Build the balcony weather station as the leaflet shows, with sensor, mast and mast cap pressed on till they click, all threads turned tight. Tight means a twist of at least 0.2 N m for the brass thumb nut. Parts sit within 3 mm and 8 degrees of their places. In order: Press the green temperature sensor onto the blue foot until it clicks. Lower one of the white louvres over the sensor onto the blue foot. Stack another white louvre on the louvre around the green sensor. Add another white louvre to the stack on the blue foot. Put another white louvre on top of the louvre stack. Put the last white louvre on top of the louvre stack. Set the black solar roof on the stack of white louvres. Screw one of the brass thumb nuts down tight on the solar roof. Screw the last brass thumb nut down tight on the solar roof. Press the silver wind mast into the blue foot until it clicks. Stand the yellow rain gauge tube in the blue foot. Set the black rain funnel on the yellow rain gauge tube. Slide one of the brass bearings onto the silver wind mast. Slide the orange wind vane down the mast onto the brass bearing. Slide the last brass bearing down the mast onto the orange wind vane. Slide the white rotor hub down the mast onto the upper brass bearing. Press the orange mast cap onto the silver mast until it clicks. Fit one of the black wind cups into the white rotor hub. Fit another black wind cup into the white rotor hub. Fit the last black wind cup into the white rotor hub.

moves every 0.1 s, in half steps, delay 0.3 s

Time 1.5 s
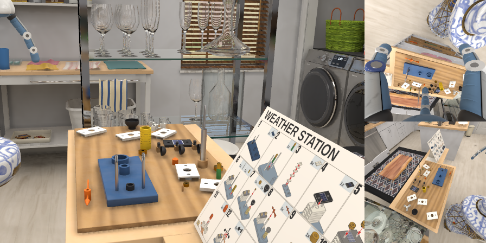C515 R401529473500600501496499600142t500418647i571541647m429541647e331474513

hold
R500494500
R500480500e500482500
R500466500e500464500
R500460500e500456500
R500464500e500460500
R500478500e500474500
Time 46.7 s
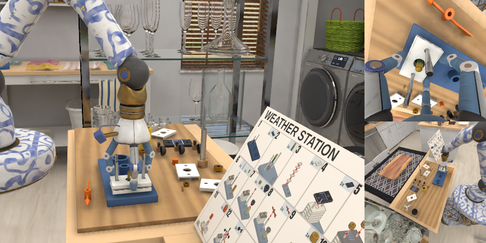C515 R472599480497600498475501597073t500447647i534521646m467523646e422479507

Rt500504500i502501500
Rt500504500
hold
hold
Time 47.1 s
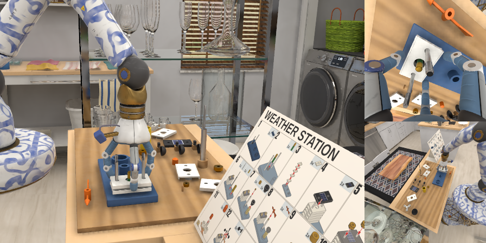C515 R472599480497600498475501597087t500446647i543525647m457526646e422479507

hold
R500472500e485490510
R499442506500498500500
R502414528500494500500
R505400553500490500500t500497500i503501500m497502500
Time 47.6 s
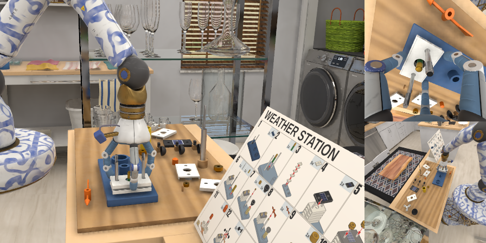C515 R472599480497600498475501597086t500449647i544525647m456525646e422479507

R507410585501484502500t500496500i504502500m496502500
R510432610501480502500m497502500
R513458625501476502500
R513476632503474501500
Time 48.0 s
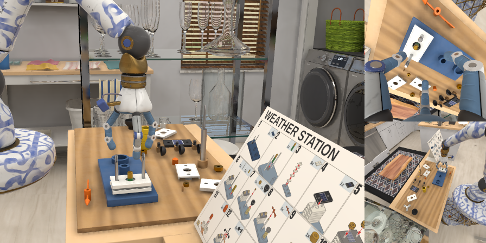C515 R473580488498600498469501595089t500448647i545526647m455526646e411473510

R513490635503474501500
R513500635503476501500
R514510636503474501500e517516546
R514518636502474499500e522520553
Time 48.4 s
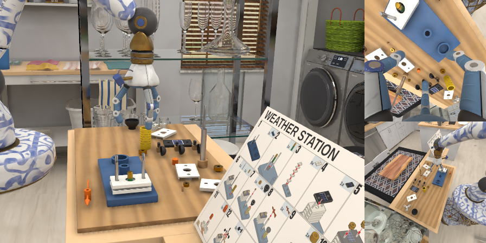C515 R476571515498600498453501588094t500445647i548527647m453527646e405470515

R513524635502474499500
R513528632503476498500
R514532629503476498500
R514538629503476498500
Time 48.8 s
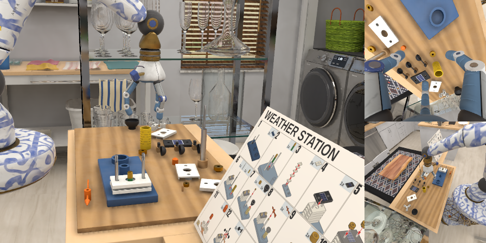C515 R478574544498600498437500578094t500445647i548527647m453527646e408473525

R512544627504476499500
R511548626502476499500
R512554620502476499500e530568569
R512562613503478498500
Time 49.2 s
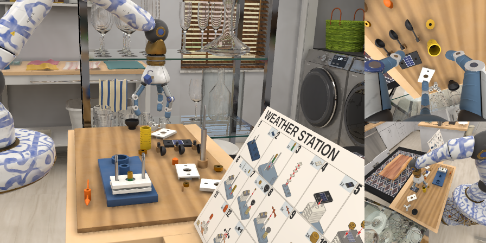C515 R481582573498600499424500565094t500445647i548527647m453527646e416481537

R511562582503484498500
R507554549503492498500
R504540524503496498500
R503524508
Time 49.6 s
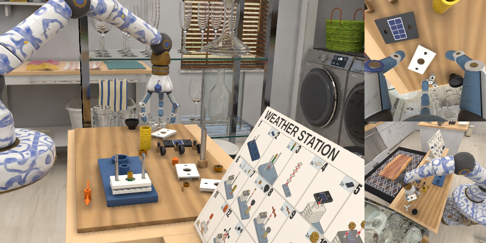C515 R483594597498600499414499551094t500445647i548527647m453527646e423496552

R502512499
R501506497
hold
hold
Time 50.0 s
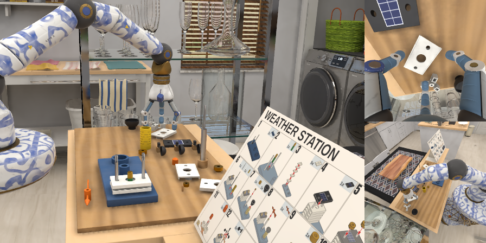C515 R483601602499600500413499549094t500445647i548527647m453527646e426503556

hold
hold
R500514500t500503500i498499500m503498500
R500528500t500502500i497499500
R502526499t500506500i493496500m508496500
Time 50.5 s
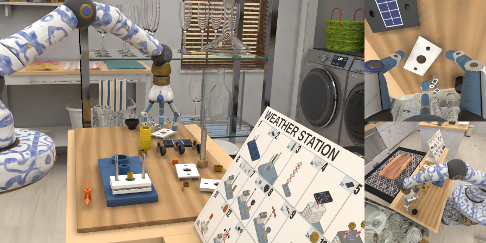C515 R483602602499600500413499549094t500445647i548527647m453527646e426503556

R500518500t500499500i500500499m501500500
R500510500t500504500i495497500m505497500
Rt500500499i501500500m498501500
hold
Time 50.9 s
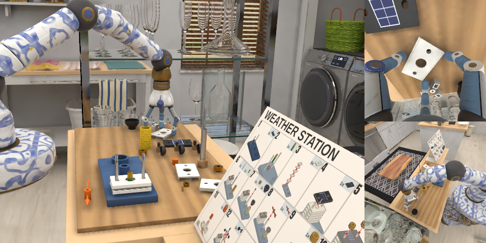C515 R484607602499600500413499549085t500449647i544525647m457525646e427505557

Rt500502500i498499500m502498500
Rt500508500i492496500m508495500
Rt500512500i490494500m510494500
Rt500499500i490494500m499500500
Ri490493500m498500500
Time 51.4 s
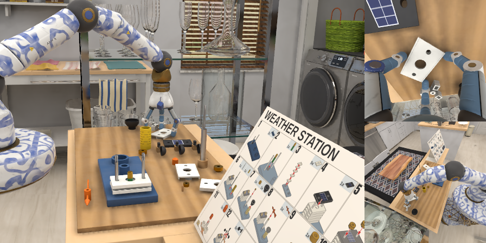C515 R484608602499600500413499549084t500450646i543525647m457525647e427506557

Rt500501500i497496500m501498500
Rt500508500i498497499m507496499
Rt500512499i496496498m511493498
Rt500513498i492494497m512492497
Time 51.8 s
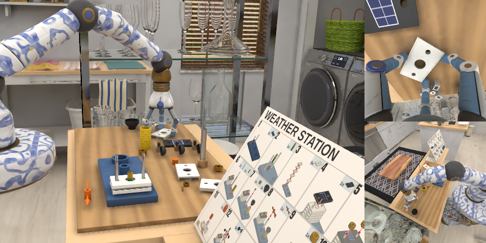C515 R484607602499600500413499549075t500450647i535522647m460523647e427506557

Ri491493497m508492498
Ri493492497
Ri495490498m502493499
hold
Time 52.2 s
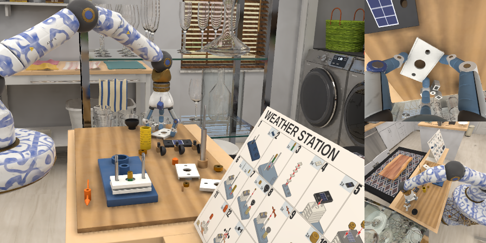C515 R484608602499600500413499549069t500452647i533522646m466522646e427506557

R499496498
R499480498i497490498
R499460491500502500500
R497436463500508500500
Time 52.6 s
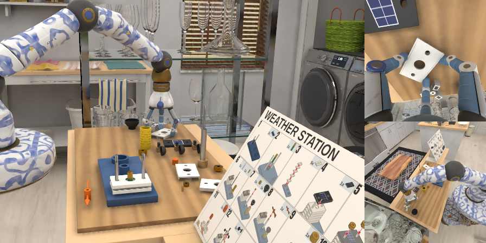C515 R484608602499600500413499549067t500452647i531522646m468521646e427506557

R493424430498512501500i497490499m501493500
R489424403498516501500
R488432387499520503500e464426440
R486442378499522503500e461436440
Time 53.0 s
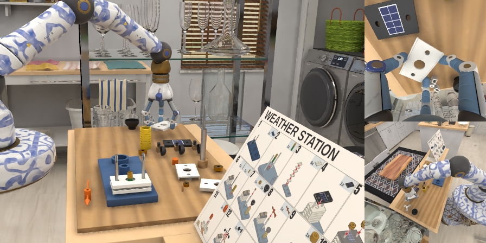C515 R483597597500600500415499552067t500452647i532521646m468521646e425500554

R487450375498522501500i497490498m500493499
R488456373498524501500
R488460373497524502500
R486464371497524502500
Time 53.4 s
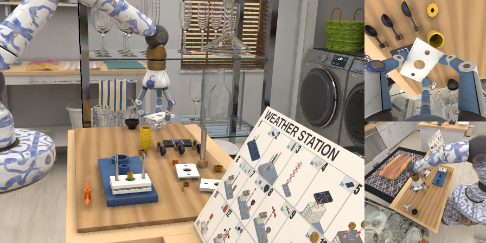C515 R481584572499600501423499564067t500452647i532521646m468521646e417484541

R485466369498524501500m499493499
R485470369498524501500
R487474368497524502500
R489476367497524502500
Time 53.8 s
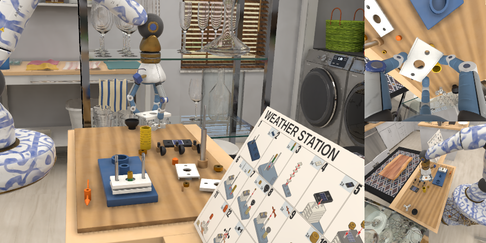C515 R478575545499600500436499577067t500451647i531521646m467520646e409475527

R488480370498524501500
R486486367498524501500
R486492367498524501500
R488500373497524499500
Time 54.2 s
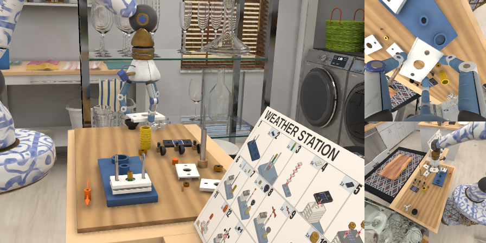C515 R476569517499600500451500587067t500451647i531521646m467520646e403470517

R489512381497522499500e517504483
R491528414498516501500
R496538449498508501500
R499532477497504499500
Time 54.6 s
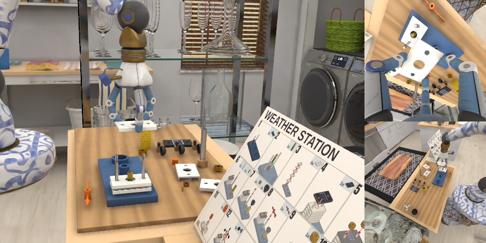C515 R473569489499600500467500594067t500451647i531521646m467520646e402469509

R498520494
R500510500
R501506502
hold
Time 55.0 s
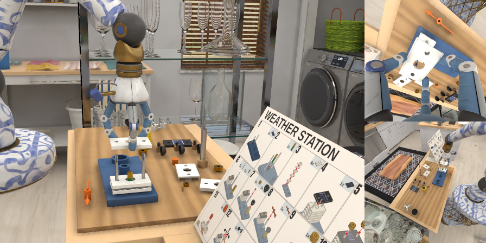C515 R472575479499600500473500596067t500451647i531521646m467520646e408471508

hold
hold
R498508501501498497500
R496516501501496494500
R496518501
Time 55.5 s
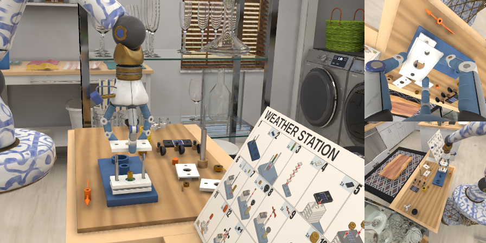C515 R472576479499600499473501596067t500451647i531521646m467520646e408471508

R500514500
R501510502
R500506500
hold
